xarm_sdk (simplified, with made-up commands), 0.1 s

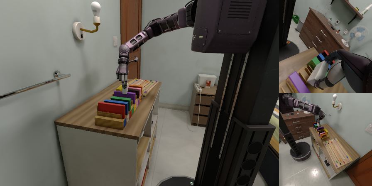R 402 -254 969, 1 0 -100, 4 100 0, 56, tips 13 1 105, 20 70 105, 5 70 105, -9 35 47, -18 35 42. Base. Camera 363 558 1214, -5 -94 -34, -100 5 3
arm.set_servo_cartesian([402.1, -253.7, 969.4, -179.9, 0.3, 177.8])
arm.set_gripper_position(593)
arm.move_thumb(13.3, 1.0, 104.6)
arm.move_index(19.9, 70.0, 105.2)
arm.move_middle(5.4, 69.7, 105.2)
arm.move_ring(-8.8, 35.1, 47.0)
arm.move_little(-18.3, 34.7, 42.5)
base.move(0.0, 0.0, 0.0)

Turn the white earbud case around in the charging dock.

arm.set_servo_cartesian([395.0, -251.4, 969.0, -179.9, 0.3, 191.3])
arm.set_gripper_position(439)
arm.move_thumb(14.5, 30.9, 101.9)
arm.move_index(18.9, 57.2, 104.1)
arm.move_middle(5.1, 56.9, 102.4)
arm.move_ring(-8.9, 35.3, 46.8)
arm.move_little(-18.0, 34.7, 42.4)
base.move(-0.1, -0.1, 0.0)
